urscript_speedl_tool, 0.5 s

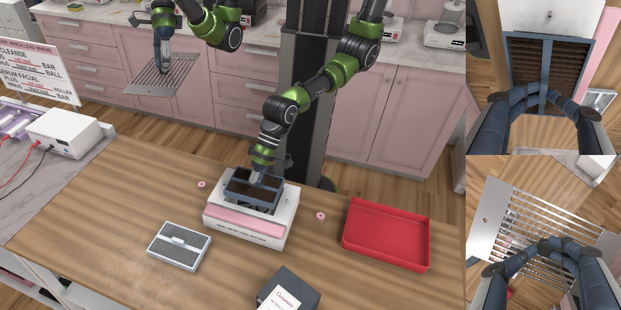R -210 427 820, -18 98 -5, -30 0 96, 15, tips 0 -17 144, 12 16 146, -12 15 145. L 33 737 667, -19 98 8, -39 0 -92, 7, tips 0 12 143, 12 -12 145, -12 -12 145. Base. Camera 887, -3 69 73, 100 5 0

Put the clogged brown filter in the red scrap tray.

speedl(in_tool([0.000, 0.000, 0.000, 0.00, 0.00, 0.00]), a=5) # right
rq_move(255) # right
set_thumb([0.000, 0.000, 0.000]) # right
set_index([0.000, 0.000, 0.000]) # right
set_middle([0.000, 0.000, 0.000]) # right
speedl(in_tool([0.028, -0.004, -0.055, -0.01, 0.01, -0.07]), a=5) # left
rq_move(255) # left
set_thumb([0.000, 0.000, 0.000]) # left
set_index([0.000, 0.000, 0.000]) # left
set_middle([0.000, 0.000, 0.000]) # left
set_base([0.000, 0.000, 0.000])
